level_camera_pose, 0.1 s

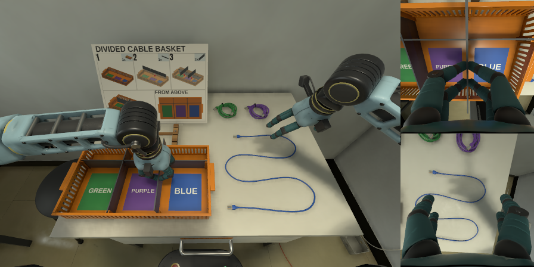R 277 394 338, 4 94 33, 98 -9 16, 112, tips 19 -66 131, 19 66 131, -19 66 131, -19 -66 131. L -116 461 225, -2 100 8, 100 2 -2, 0, tips 19 6 130, 19 -6 130, -19 -5 130, -19 7 130. Base. Head 0 52. Camera 1321, 0 79 62, 100 0 0
R569599334504594533598491516112t500500500i500500500m500500500r500500500 L471615306498600508600502498000t500500500i500500500m500500500r500500500 B500500500 E500500

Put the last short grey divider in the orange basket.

L471616306498600505600502499000t500475485i500535473m500534474r500468476
